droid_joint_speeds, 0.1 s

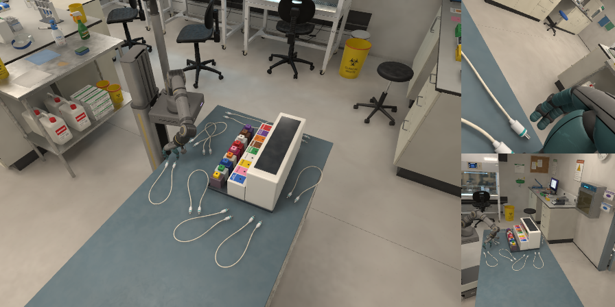R joints 59 43 -2 73 148 -83 -55, 196 -454 922, 0 0 -100, -100 -6 0, 40, tips 13 13 105, 20 66 105, 5 66 105. Torso joints 527. Base. Camera 717 -1341 1977, -16 67 -72, 98 22 -1

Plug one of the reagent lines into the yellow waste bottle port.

[-0.01, 0.00, 0.00, -0.01, 0.00, -0.01, 0.00, 0.50, 0.000, 0.000, 0.000, 0.000, 0.000, 0.000, 0.000, 0.000, 0.000, 0.000, 0.000, 0.000, 0.00]
